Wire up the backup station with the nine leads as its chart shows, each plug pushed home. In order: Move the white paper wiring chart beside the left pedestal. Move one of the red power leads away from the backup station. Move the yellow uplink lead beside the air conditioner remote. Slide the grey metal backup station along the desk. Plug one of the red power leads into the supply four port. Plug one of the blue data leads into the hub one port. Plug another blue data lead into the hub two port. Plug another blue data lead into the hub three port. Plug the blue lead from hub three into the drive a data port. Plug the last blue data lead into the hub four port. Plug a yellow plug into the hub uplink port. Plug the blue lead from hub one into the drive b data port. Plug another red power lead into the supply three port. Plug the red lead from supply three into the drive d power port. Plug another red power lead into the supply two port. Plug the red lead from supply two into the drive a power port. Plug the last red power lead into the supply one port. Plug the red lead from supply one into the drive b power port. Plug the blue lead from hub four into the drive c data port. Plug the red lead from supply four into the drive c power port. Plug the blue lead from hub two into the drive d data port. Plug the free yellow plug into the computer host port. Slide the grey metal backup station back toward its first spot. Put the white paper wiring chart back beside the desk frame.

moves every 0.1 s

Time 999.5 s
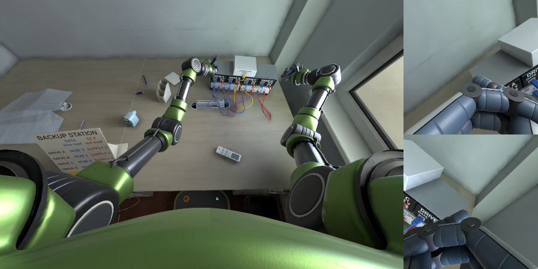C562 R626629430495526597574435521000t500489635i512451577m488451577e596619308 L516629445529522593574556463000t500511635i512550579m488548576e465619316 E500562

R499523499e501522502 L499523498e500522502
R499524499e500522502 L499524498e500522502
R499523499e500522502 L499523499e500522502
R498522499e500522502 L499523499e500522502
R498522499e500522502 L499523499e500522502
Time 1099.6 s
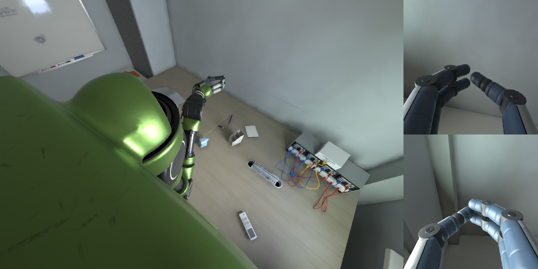C555 R668588233569487572429511570000t500497644i512506646m488505646e556657199 L521597400574492566434509575007t500512645i512487647m488489647e476657288 E550555

L463541506474481483500t500521500i500482500m500480500
L459540505474478480500i500487500
L456538504476476477500t500508500m500493500
L454535502479475476500
L454532501482473475500
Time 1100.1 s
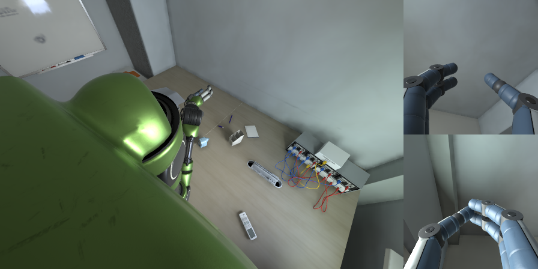C555 R668588233569487572429511570000t500497644i512506646m488505646e556657199 L502615402545500589426556538039t500529645i512472647m488473647e474658280 E550555

L454530499484472474500
L455528497487471473500
L456527496489471473500
L458527495491470473500
L459527495492470473500
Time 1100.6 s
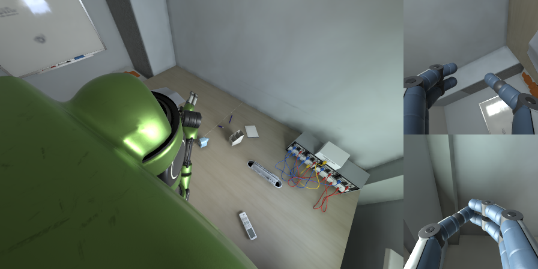C555 R668588233569487572429511570000t500497644i512506646m488505646e556657199 L483627401507506600447585499040t500529645i512472647m488473647e473657276 E550555

L461528494494469473500
L462528494495469473500
L465529494496468473500
L467530494496468474500
L470532494497468474500
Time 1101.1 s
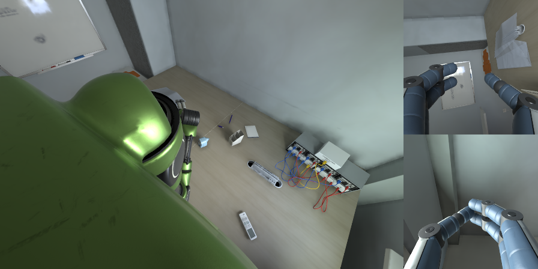C555 R668588233569487572429511570000t500497644i512506646m488505646e556657199 L464642398461521590498597476040t500529645i512472647m488473647e474658279 E550555

L472533495497467475500
L476534495497467475500
L478535496498466476500
L480536497498466477500
L481536499498466477500
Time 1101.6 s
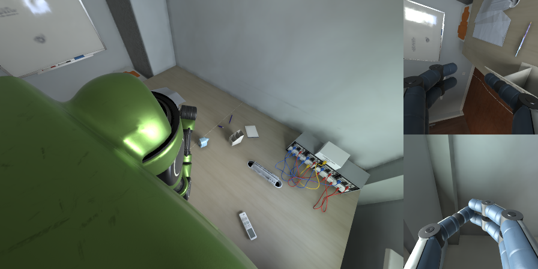C555 R668588233569487572429511570000t500497644i512506646m488505646e556657199 L453659396433544560545588485040t500529645i512472647m488473647e475657288 E550555

L483536500497465478500
L485536500497465479500
L486535501497464480500
L487534502497464480500
L488532504496464481500
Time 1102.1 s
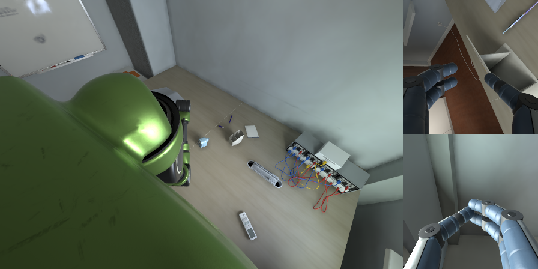C555 R668588233569487572429511570000t500497644i512506646m488505646e556657199 L447676396429569517571569516040t500529645i512472647m488473647e474656301 E550555

L488530504496463481500
L488528505496463483500
L488526505496463484500
L489522505496464485500
L489519505496466486500
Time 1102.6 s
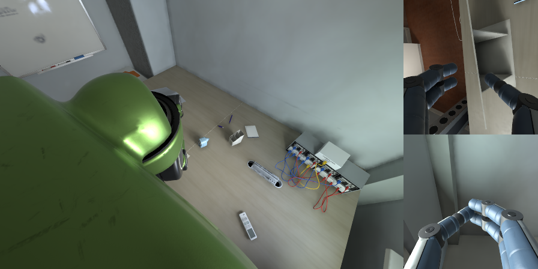C555 R668588233569487572429511570000t500497644i512506646m488505646e556657199 L442689398452584476566553553040t500529645i512472647m488473647e470651317 E550555

L490515505496470489500
L492511504497476491500
L495506502498485495500
hold
hold
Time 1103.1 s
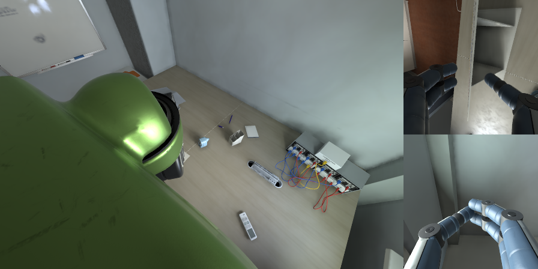C555 R668588233569487572429511570000t500497644i512506646m488505646e556657199 L440693399469587461554550568040t500529645i512472647m488473647e466647325 E550555

L500499498501500500500
hold
L499500498t500496500i500504500m500504500
L498503497t500495500i500505500m500505500
L497507495t500495500i500505500m500505500
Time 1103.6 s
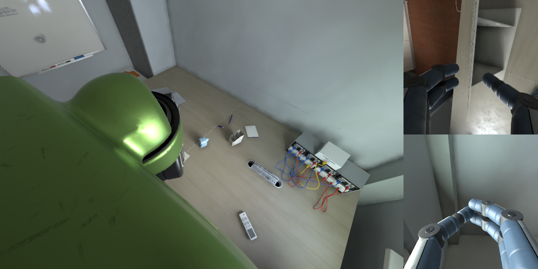C555 R668588233569487572429511570000t500497644i512506646m488505646e556657199 L440694398469587462554549568033t500525645i512476647m488476647e465647324 E550555

L495512493t500495500i500505500m500505500
L494515492t500497499i500502499m500502499
L493517491t500494498i500505499m500505499
L493517491t500499500i500501500m500501500
L493518490t500497500i500503500m500503500
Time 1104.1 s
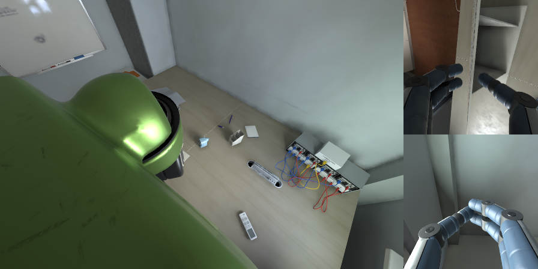C555 R668588233569487572429511570000t500497644i512506646m488505646e556657199 L437701395469587461554549568023t500520645i512480646m488481646e465648321 E550555

L493517491t500503501i500499501m500499501
L494515492t500501501i500500501
L496511493
L498507495
hold
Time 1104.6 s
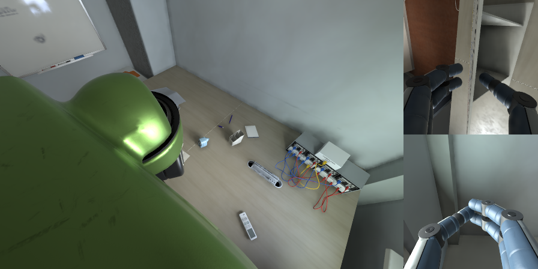C555 R668588233569487572429511570000t500497644i512506646m488505646e556657199 L435707393469587461554549568024t500521646i512480647m488480647e465650319 E550555

L499500498
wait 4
L500499498
hold
L501500498
hold
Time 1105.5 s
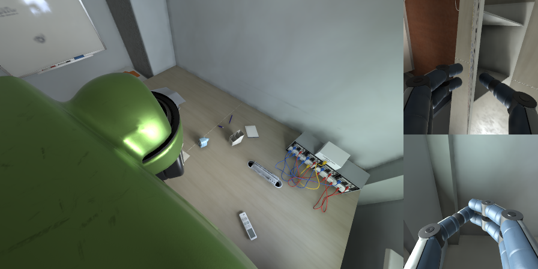C555 R668588233569487572429511570000t500497644i512506646m488505646e556657199 L435707392469587462554549568024t500521646i512480647m488480647e465650318 E550555

hold
hold
Lt500495500i500505500m500505500
Lt500494500i500506500m500506500
Lt500494500i500506500
Lt500494500i500506500m500506500
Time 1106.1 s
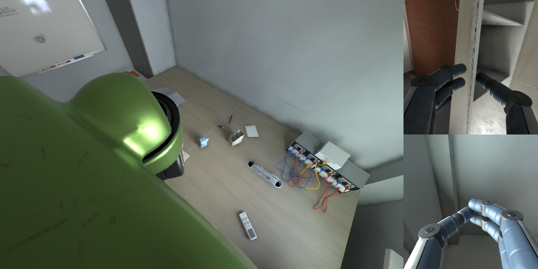C555 R668588233569487572429511570000t500497644i512506646m488505646e556657199 L436707392469587462554549568014t500516646i512485647m488485647e465650318 E550555

Lt500494500i500506500m500506500
Lt500494500i500506500m500506500
Lt500494500i500507500m500506500
Lt500500499i500506499m500506499
Lt500494496i500505497m500505497
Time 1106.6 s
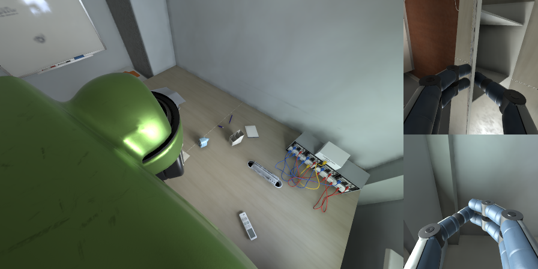C555 R668588233569487572429511570000t500497644i512506646m488505646e556657199 L436707392469587462554549568001t500511646i512493647m488493647e465650318 E550555

Lt500484492i500511494m500510495
Lt500476486i500516491m500514492
Lt500477487m500515492
Li500517491
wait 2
L499496498
L499494498
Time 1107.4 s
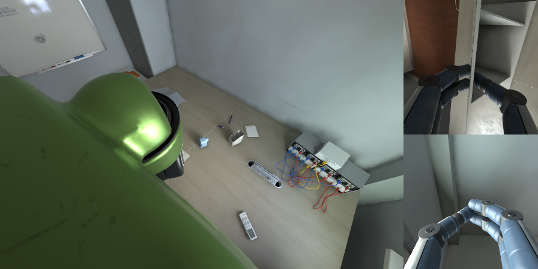C555 R668588233569487572429511570000t500497644i512506646m488505646e556657199 L436707392469587461554549568000t500508644i512494646m488494646e465650318 E550555

L498493498
L498492497
L498490495
L499488492
L499486488
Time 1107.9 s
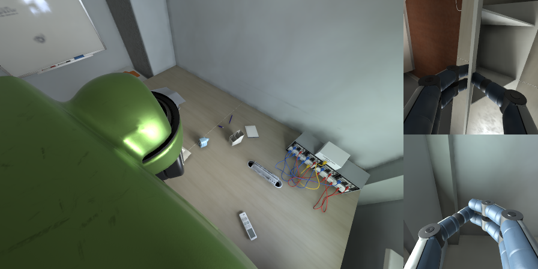C555 R668588233569487572429511570000t500497644i512506646m488505646e556657199 L435704391469587462554549568000t500508644i512494646m488494646e465650317 E550555

L499486484
L501486480
L505487476t500480489m500517492
L512490472
L520493468
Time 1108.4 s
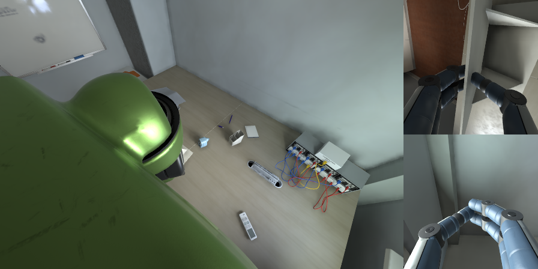C555 R668588233569487572429511570000t500497644i512506646m488505646e556657199 L437698382469587462554549568000t500507644i512493646m488493646e467653309 E550555

L527496465
L531498463
L533499461
L534499461
L534499461
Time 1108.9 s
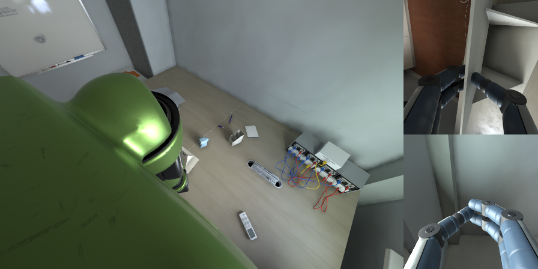C555 R668588233569487572429511570000t500497644i512506646m488505646e556657199 L450698366469587462554549568000t500507644i512493646m488493646e473657292 E550555

L534499462
L533499462
L533499462
L533499462
L534499462
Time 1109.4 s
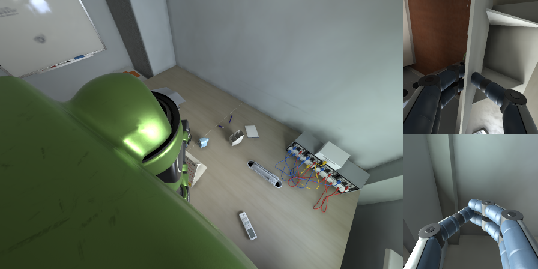C555 R668588233569487572429511570000t500497644i512506646m488505646e556657199 L466697349469587462554549568000t500507644i512493646m488493646e474657274 E550555

L533499462
L532500462t500481490i500518490m500518490
L531500464
L529499466
L526499470
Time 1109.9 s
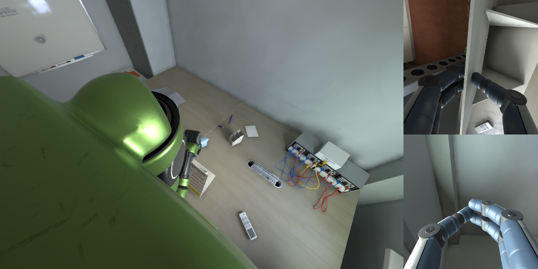C555 R668588233569487572429511570000t500497644i512506646m488505646e556657199 L481697333469587462554549568000t500507644i512494646m488493646e469655260 E550555

L522499473
L518500478
L514500482
L509499489
hold
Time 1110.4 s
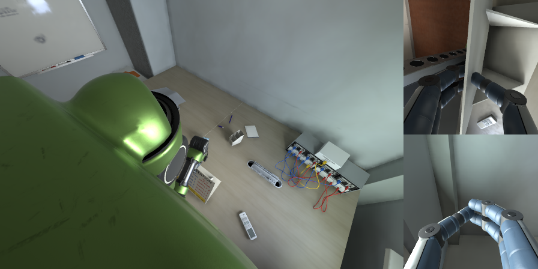C555 R668588233569487572429511570000t500497644i512506646m488505646e556657199 L489697324469587462554549568000t500507644i512494646m488493646e462653255 E550555

hold
hold
hold
hold
hold
L498500500
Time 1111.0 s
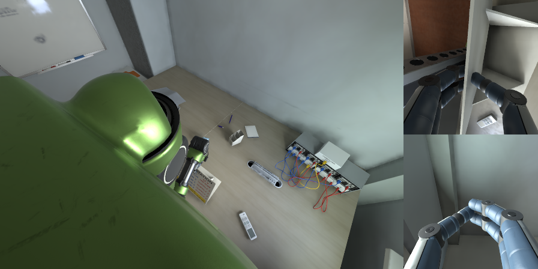C555 R668588233569487572429511570000t500497644i512506646m488505646e556657199 L490697324469587462554549568000t500507644i512494646m488493646e462653255 E550555

hold
hold
hold
L498502499
L497504498
